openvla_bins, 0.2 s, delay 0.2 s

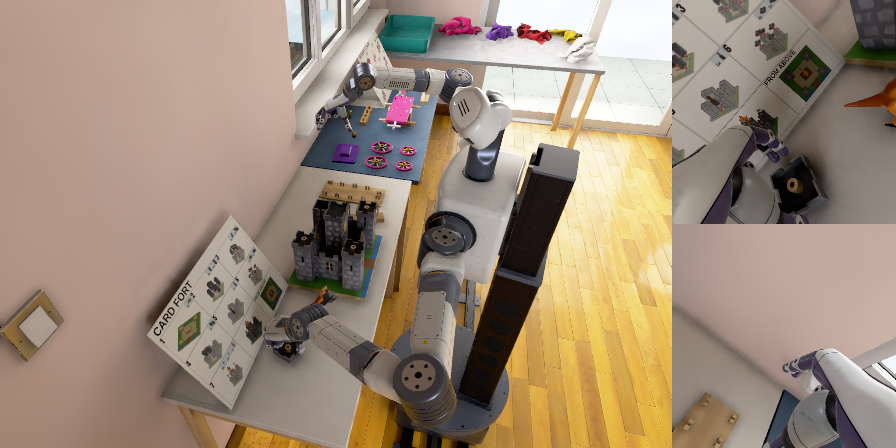R -6 -354 1614, 2 75 66, -97 -14 19, 96, tips 15 -13 123, 24 104 125, 6 106 125, -10 40 66, -21 39 60. L -132 324 1187, 2 75 66, 82 36 -44, 71, tips 15 -4 124, 24 -90 125, 6 -90 125, -10 -40 66, -21 -39 59. Base. Camera 1060, -2 -76 -65

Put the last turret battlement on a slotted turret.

128 128 128 128 128 128 255 128 128 128 128 128 128 128 128 128 128 128 128 128 128 128 128 130 130 128 128 128 143 128 125 128 128 131 128 128 131 128 128 128 128 128 128 128 128 128 128
